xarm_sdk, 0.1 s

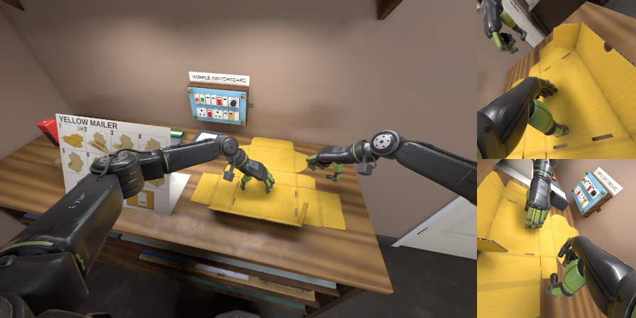R 587 -176 96, 3 7 -100, 48 87 8, 24, tips 16 20 106, 16 73 107, 6 44 74, -10 40 66, -21 39 59. L 542 40 16, 1 0 -100, -14 99 0, 79, tips 11 -2 124, 21 -96 126, 4 -95 124, -12 -97 122, -28 -97 106. Base. Head 12 43. Camera 103 15 587, 71 15 -69, 20 -98 0
right.set_servo_cartesian([587.5, -175.8, 96.2, 175.5, -0.5, 151.4])
right.set_gripper_position(208)
right.move_thumb(16.0, 19.9, 106.4)
right.move_index(16.5, 73.3, 107.4)
right.move_middle(6.2, 43.5, 73.9)
right.move_ring(-9.9, 40.3, 65.6)
right.move_little(-20.9, 39.4, 59.1)
left.set_servo_cartesian([541.5, 40.4, 16.5, -180.0, 0.8, -172.0])
left.set_gripper_position(697)
left.move_thumb(11.0, -1.6, 124.5)
left.move_index(21.1, -95.8, 125.5)
left.move_middle(3.7, -94.6, 124.4)
left.move_ring(-12.5, -96.7, 121.6)
left.move_little(-28.0, -96.9, 106.2)
base.move(0.0, 0.0, 0.0)
head.move(11.6, 43.5)

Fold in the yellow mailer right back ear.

right.set_servo_cartesian([613.5, -185.2, 66.7, 174.4, -0.2, 152.9])
right.move_thumb(15.9, 19.9, 107.0)
right.move_index(16.0, 74.5, 107.3)
right.move_middle(6.2, 44.0, 74.3)
right.move_ring(-9.9, 40.3, 66.4)
right.move_little(-20.9, 39.4, 60.2)
left.set_servo_cartesian([537.1, 44.8, 2.4, -180.3, 0.0, -172.1])
left.set_gripper_position(729)
left.move_thumb(15.0, 1.9, 124.5)
left.move_index(20.6, -95.3, 125.4)
left.move_middle(4.3, -95.6, 125.2)
left.move_ring(-12.5, -96.8, 121.7)
left.move_little(-28.1, -97.4, 106.0)
base.move(-0.1, 0.0, 0.0)
